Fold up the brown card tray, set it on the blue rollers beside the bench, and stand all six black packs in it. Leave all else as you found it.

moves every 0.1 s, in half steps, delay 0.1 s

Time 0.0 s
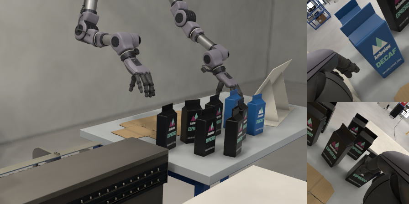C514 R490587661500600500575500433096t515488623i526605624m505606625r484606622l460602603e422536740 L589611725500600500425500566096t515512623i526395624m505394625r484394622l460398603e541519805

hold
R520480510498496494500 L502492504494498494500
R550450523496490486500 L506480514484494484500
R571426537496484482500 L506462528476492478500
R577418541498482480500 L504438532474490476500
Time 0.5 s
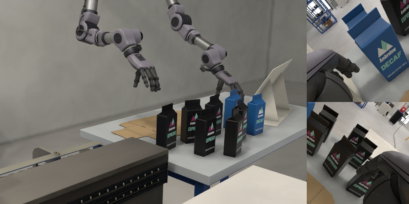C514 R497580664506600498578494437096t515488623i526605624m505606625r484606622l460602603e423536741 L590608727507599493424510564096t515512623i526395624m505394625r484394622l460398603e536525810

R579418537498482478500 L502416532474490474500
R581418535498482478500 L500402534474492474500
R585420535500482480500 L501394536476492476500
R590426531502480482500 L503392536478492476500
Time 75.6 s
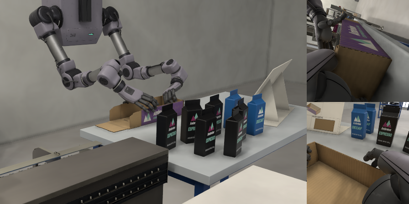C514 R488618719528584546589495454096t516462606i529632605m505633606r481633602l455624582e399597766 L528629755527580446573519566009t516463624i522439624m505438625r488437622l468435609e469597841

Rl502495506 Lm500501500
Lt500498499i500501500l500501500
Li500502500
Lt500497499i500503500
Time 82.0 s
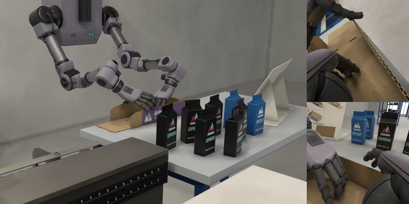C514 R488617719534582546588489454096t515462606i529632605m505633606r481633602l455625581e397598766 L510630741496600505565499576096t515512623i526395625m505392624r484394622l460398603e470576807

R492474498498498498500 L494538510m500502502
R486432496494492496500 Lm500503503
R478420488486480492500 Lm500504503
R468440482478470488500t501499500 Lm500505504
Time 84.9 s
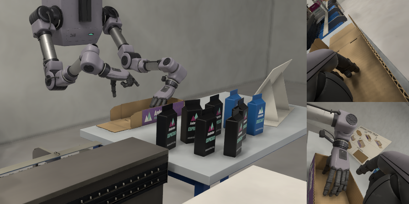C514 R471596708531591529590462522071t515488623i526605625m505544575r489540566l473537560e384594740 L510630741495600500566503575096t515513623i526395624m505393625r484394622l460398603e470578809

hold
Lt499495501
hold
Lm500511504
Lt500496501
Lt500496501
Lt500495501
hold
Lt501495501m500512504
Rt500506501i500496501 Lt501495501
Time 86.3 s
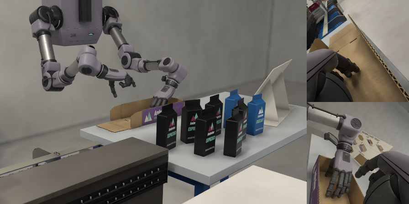C514 R469597710535589530586457526054t515500624i525595626m505544575r489540566l473537560e381596740 L510630741495600501566503575096t515510623i526395624m505393625r484394622l460398603e470578809

R466512522500484480500t500509491i499490492
R466512522500484480500t500504493i500494493
R466514520500486482500t500504493i500496493
R466518520500486482500i500496493
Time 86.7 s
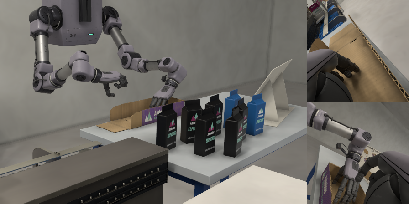C514 R463599715544584533576446536037t515511615i524583618m505544575r489540566l473537560e369598740 L510630741495600501566503575096t515511622i526395624m505393625r484394622l460398603e470578809

R468526520500486482500t500505500i500495499m500500499r500500499l500500499 Lm500513504
R472534518500486482500t500500499i500500499
R482546512500490486500i500500498
R490554504500494492500
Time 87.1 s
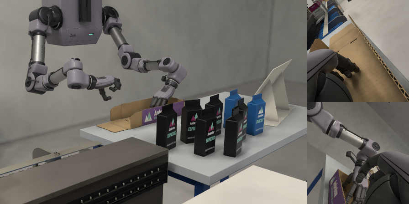C514 R458604718550578537566438543032t515515612i524579615m505544574r489540566l473537559e360599740 L510630741495600500566503575096t515511622i526395624m505393625r484394622l460398603e470578809

R498558498m500500501r500500501
R502558494500498500500
R516538478
R531512460
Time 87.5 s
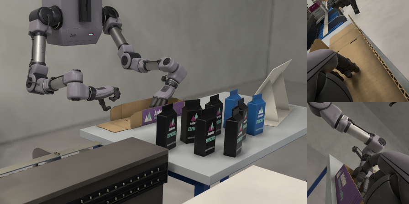C514 R458617718552576538562435545033t515513611i524579612m505544575r489540566l473537559e361600742 L510630741495600500566503575096t515510622i526395624m505394625r484394622l460398603e470578809

R547496457
R554496471
R560496495
R564496513 Lm500512504
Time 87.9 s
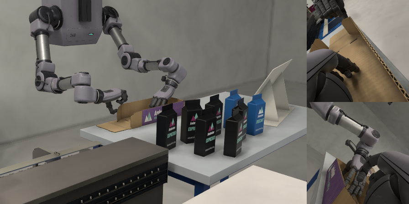C514 R469616710552576538562435545034t516513611i524579612m505544575r489540566l473537559e373596737 L509630741495600500566503575096t515510622i526395624m505394625r484394622l460398603e470578809

R556498533t499501500
R547502547
R527504560
R509504568
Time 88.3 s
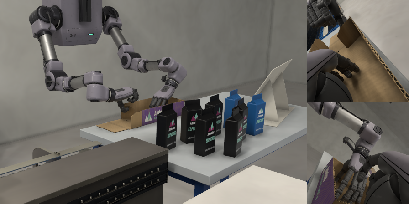C514 R480616717552577538562436545034t515513611i524579612m505544575r489540566l473537559e384595741 L509630741495600500566503575096t516510622i526395624m505394625r484394622l460398603e470578809

R497504548 Lm500511504
hold
R496500478t501501501
R493498442
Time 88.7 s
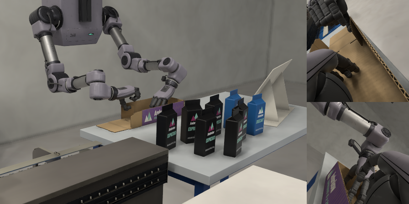C514 R481616725552577538562436545033t515513611i524579612m505544575r489540567l473537559e385599749 L510630741495600500566503575096t515510623i526395624m505394626r484394622l460398603e470578809

R483484418500510500500 Lm500512503
R475470414500520500500
R485470414500530500500t500499499
R511476412500534500500
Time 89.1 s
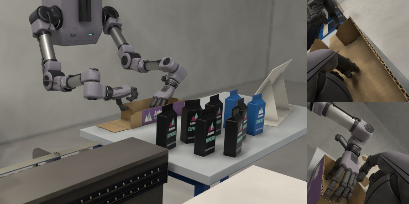C514 R478612708555577533566436539032t515514612i524579612m505544575r489540567l473537559e382595739 L509630741495600500566503575096t515510622i526395624m505394625r484394622l460398603e470578809

R531482414500534500500
R539486415500534500500
R549494417500536500500 Lm500510504
R557506427498536500500
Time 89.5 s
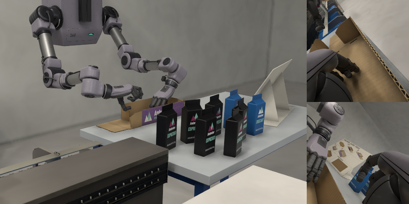C514 R485608689562576519573435522033t515513611i524579612m505544575r489540567l473537559e384590733 L509630741495600500566503575096t515510622i526395624m505394625r484394622l460398603e470578809

R549532453498530502500
R530558486498520502500 Lm500510503
R492554516
R461528537500498500500
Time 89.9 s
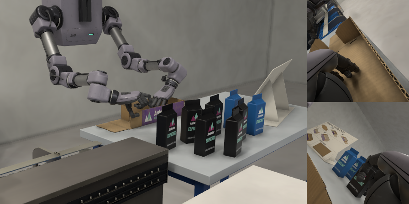C514 R494613680564577509576436509033t515513611i524579612m505544575r489540567l473537559e392586732 L510630741495600501566503575096t516510623i526395624m505394625r484394622l460398603e470578809

R453510551500490500500
R465504561500486500500
R489504568500484500500 Lt500498501
R505504572500482500500
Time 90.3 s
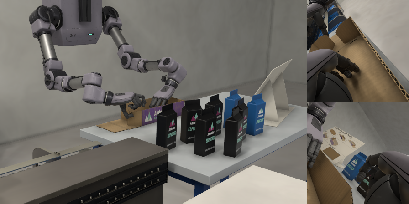C514 R487617691563577512575436514033t515513611i524579612m505544575r489540567l473537559e384593738 L509630741495600501566503575096t516510623i526395624m505394625r484394622l460398603e470578809

R525502568502484500500t501500501 Lm500509504
R541502557502486500500
R555502537502490500500
R562500517500494500500
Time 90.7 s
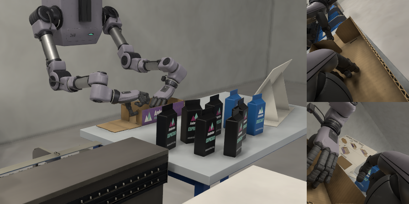C514 R493617704561577519573436522034t515512611i524579612m505544575r489540567l473537559e388595744 L509630741495600501566503575096t515509623i526395624m505394625r484394622l460398603e470578809

R546500505t501501500
hold
R472504500t500502500 Lt500499500
R436502497500498500500
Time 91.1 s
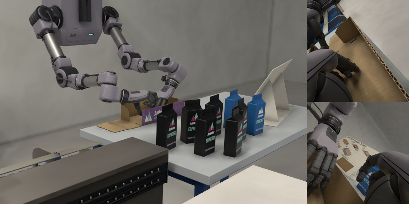C514 R501617705561577520573436523034t516513611i524579612m505544575r489540567l473537559e397590743 L510630741495600501566503575096t515509623i526395624m505393625r484394622l460398603e470578809

R414488481500488500500
R409468461500474500500
R407466441500474500500t499500499
R403478433502484500500
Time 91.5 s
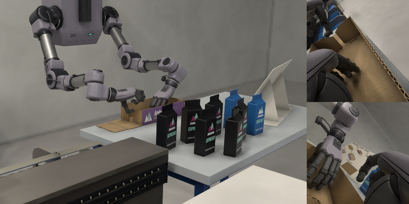C514 R484613700559577526570436532032t516514611i524579612m505544575r489540567l473537559e386593738 L510630741495600501566503575096t515509623i526395624m505393625r484394622l460398603e470578809

R399492435502492500500t500499500
R399494435500494500500
R431496457
R470500482
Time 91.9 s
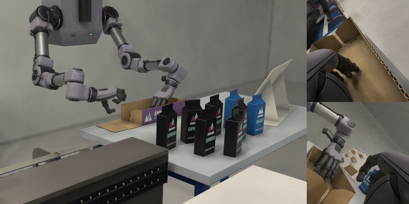C514 R464610686557577529568436536033t516513611i524579612m505544575r489540567l473537559e373588725 L510630741495600501566503575096t515509623i526395624m505393625r484394622l460398603e470578809

hold
hold
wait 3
R496502504
hold
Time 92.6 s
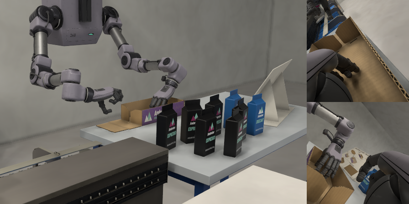C514 R463610685557577530568436536033t516513611i524579612m505544575r489540567l473537559e371586723 L510630741495600501566503575096t515509623i526395624m505394625r484394622l460398603e470578809

hold
hold
hold
hold
hold
hold
hold
hold
hold
hold
Lm500509503
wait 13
Lt501499500
hold
R492508498498500508500
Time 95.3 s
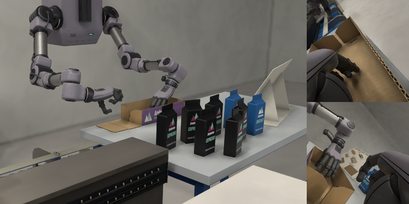C514 R463610685557577530568436536033t516513611i524579612m505544575r489540567l473537559e371587723 L510630741495600501566503575096t515509623i526395624m505393625r484394622l460398603e470578809

R484522490490500522500
R480532484484500532500
R478536484481500536500
R480540486481502536500
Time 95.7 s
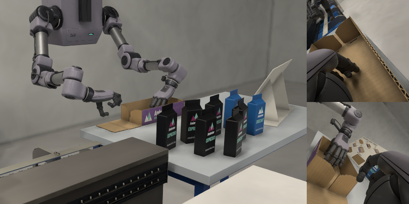C514 R460615683544587523577450540033t516513611i524579612m505544575r489540567l473537559e373586723 L510630741495600501566503575096t516509623i526395624m505394625r484394622l460398603e470578809

R484544490483502534500
R488552492483500536500 Lm500509504
R492558496481500536500
R498556502484500528500
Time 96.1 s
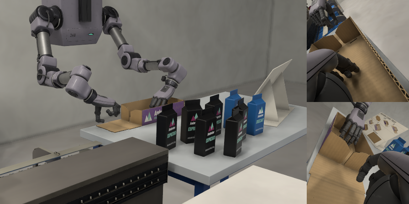C514 R456625680520597511587477544033t516513611i524579612m505544575r489540567l473537559e379587726 L510630741495600501566503575096t516509623i526395624m505394625r484394622l460398603e470578809

R500548506492500514500
R504534508
R506516512498500502500
R508508518
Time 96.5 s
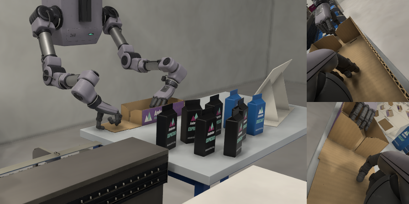C514 R457633680511599506588488545033t516513610i524579612m505544575r489540567l473537559e385587729 L510630741495600501566503575096t516509623i526395624m505394625r484394622l460398603e470578809

R510508520
R510504520504500496500
R508496518506500492500
R506486516508500488500t501504499 Lt500498501m500507503
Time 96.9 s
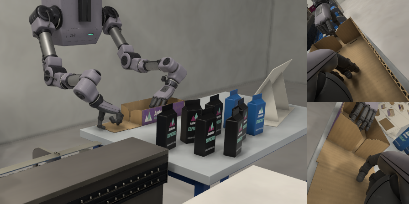C514 R458633681511599505588488545037t514510612i524579612m505544575r489540567l473537559e386588730 L509630741495600500566503575096t516510623i526395624m505395625r484394622l460398603e470578809

R506474514510500484500t502505499 Lm500506503
R508464516512500480500t503507498
R512458518514500478500t504508497 Lm500505503
R516458524514500478500
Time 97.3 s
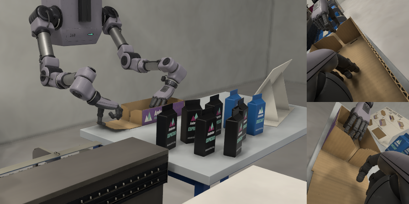C514 R459626682521597510586477545038t513509613i524579612m505544575r489540567l473537559e382588729 L509630741495600500566503575096t516510623i526395624m505396625r484394622l460398603e470578809

R518462528514500478500t504509496 Lt500497500m500504503
R522466534514500476500t503509496 Lm500503503
R522472532514500478500t503506498 Lm500503503
R506492516508500490500 Lm500503503
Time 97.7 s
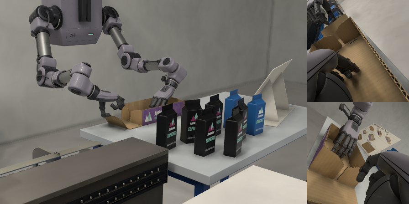C514 R462617686535592517582461543030t516517609i524579612m505544575r489540567l473537559e378588728 L510630741495600501566503575096t516509623i526395624m505394625r484394622l460398603e470578809

R478520484498500508500t502501501
R464546467488500522500t501500501
R466566469484500530500t500499502
R480568484484500530500t500499502
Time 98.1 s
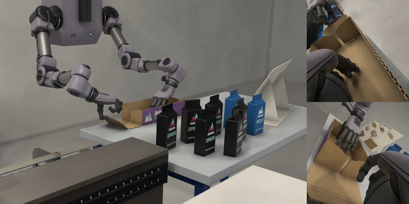C514 R459623682527595514584469544029t517517609i524579612m505544575r489540567l473537559e378588726 L510630741495600501566502575096t515508623i526395624m505393625r484394622l460398603e470578809

R494564498486500528500t499498502
R504542510490500518500t499497501
R508520516494500508500t498497500
R506506518
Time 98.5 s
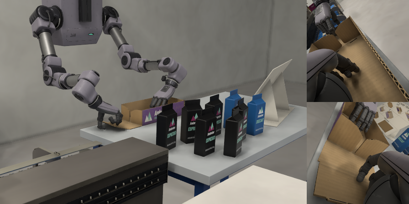C514 R458633681512599506588487546032t517515611i524579612m505544575r489540567l473537559e385587729 L510630741495600501566502575096t516508623i526395624m505393625r484394622l460398603e470578809

R508506520
R508500520502500498500 Lm500506504
R504490514506500490500
R502480510510502480500t500500501
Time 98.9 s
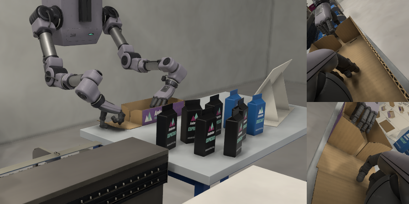C514 R460633684512599506588486546033t515513611i524579612m505544575r489540567l473537559e386588732 L510630741495600501566502575096t516508623i526395624m505393625r484394622l460398603e470578809

R498468506514506472500
R498464508518506468500
R500462508517506466500 Lm500506503
R504460510517506466500t501501500
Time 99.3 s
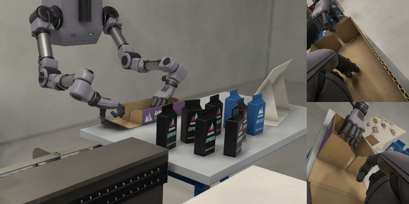C514 R462626686532594515584465540034t515513611i524579612m505544575r489540567l473537559e379590730 L510630741495600501566503575096t516508623i526395624m505393626r484394622l460398603e470578809

R506458514517504466500
R510450518516502468500
R516442526514498472500t501501499
R527438536512492478500 Lm500506502
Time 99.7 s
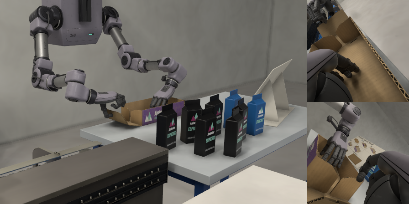C514 R465615689553581524574442533034t515513612i524579612m505544575r489540567l473537559e371591729 L510630741495600501566503575096t516508623i526395624m505393626r484394622l460398603e470578809

R533438542508488484500
R541446547504488492500
R547458555502486496500t500501500 Lm500506503
R551470559502486500500
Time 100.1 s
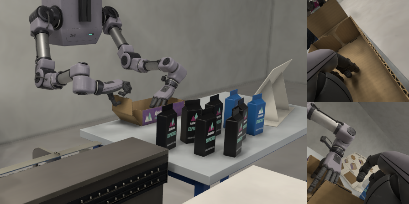C514 R473603698558575532565433536033t516513611i524579612m505544575r489540567l473537559e375591730 L510630741495600501566502575096t515509623i526395624m505394625r484394622l460398603e470578809

R555480563502488500500
R545490551500492500500t500501500
R520498526500496500500
R488488492498500504500 Lm500507504
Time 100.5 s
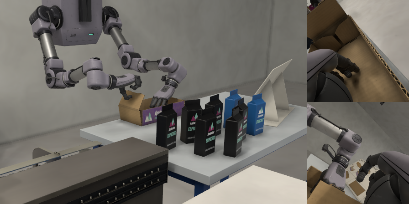C514 R484599709556574536562433541033t516513611i524579612m505544575r489540567l473537559e386591735 L510630741495600501566502575096t515508623i526395624m505393625r484394622l460398603e470578809

R459466463494506512500
R439462441490510516500
R429482429492512514500
R423504423496514510500
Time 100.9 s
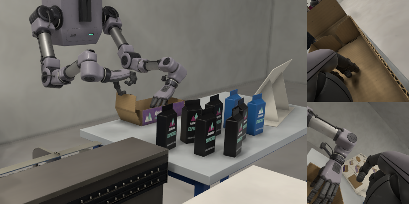C514 R475593700552580530569440540033t516514611i524579612m505544575r489540567l473537559e383590731 L510630741495600501566502575096t516508623i526395624m505393625r484394622l460398603e470578809

R423514423496514508500
R423518423496514506500t500499500
R425518425496514506500
R437514441498512506500
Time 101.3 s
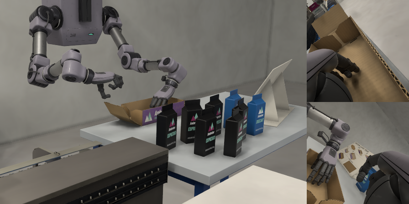C514 R460595683550584523576445534033t516514611i524579612m505544575r489540567l473537559e369586722 L510630741495600501566503575096t516508623i526395624m505393625r484394622l460398603e470578809

R468508472 Lm500508503
hold
R498502502
hold
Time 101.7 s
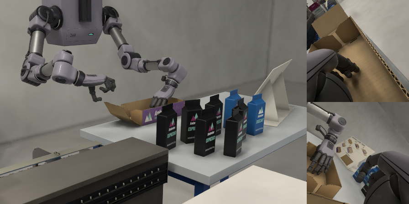C514 R454597677549585520578447532033t516513611i524579612m505544575r489540567l473537559e362584719 L510630741495600501566503575096t515508623i526395624m505393625r484394622l460398603e470578809

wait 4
Lm500507504
Ri500500501 Lt501499501
Rt500498504i500504506m500500506r500500502l500500501
Rt499490511i501513512m500506525r500500518l501498509 Lt501500500
Rt499481512i502521511m500531544r500515543l500504532 Lm500507503
Rt500478507m500555541r497546551l494532547
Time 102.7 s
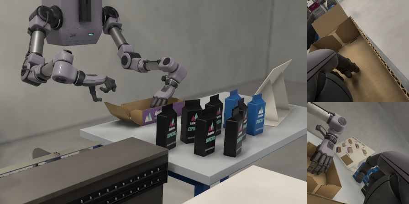C514 R454597677549585520578447532036t516512613i524583617m505543579r489540568l473537560e362584719 L510630741495600501566503575096t516508623i526395624m505393625r484394622l460398603e470578809

Rm500550522r495559534l487565532
Ri500505499m500532505r496545511l489555511
Rm500514500r498524500l494529496
Rr499512499l498509496
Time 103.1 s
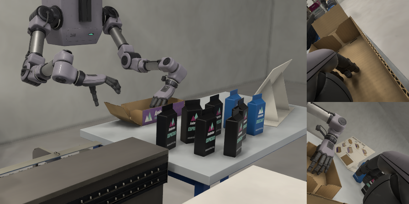C514 R454597677549585520578447532096t515489623i526602625m505597625r485589623l464584610e362584719 L510630741495600501566503575096t516508623i526395624m505394625r484394622l460398603e470578809

Rl499505497
hold
R492504502t500502501i499494501m500497500r500498499l501498501
R482514504500500502500t500505501i499490501m500494500r501494500l501495502
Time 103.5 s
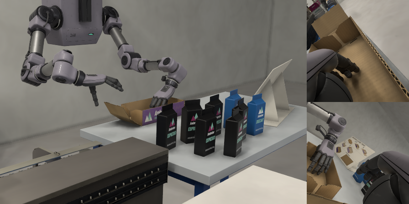C514 R454597677549585520578447532096t515488623i526606624m505606625r484606622l461599605e362584719 L510630741495600501566503575096t516509623i526395624m505394625r484394622l460398603e470578809

R472522504t500509501i499488501m500491500r501491500l501493503
R468526506498500502500t500511501i499490500m500490500r501490500l501493503
R468524506498500502500t500511501i499490500m500489500r501490500l501493501
R470526506500500504500t500507499i499490500m500489500r501490500l502492501
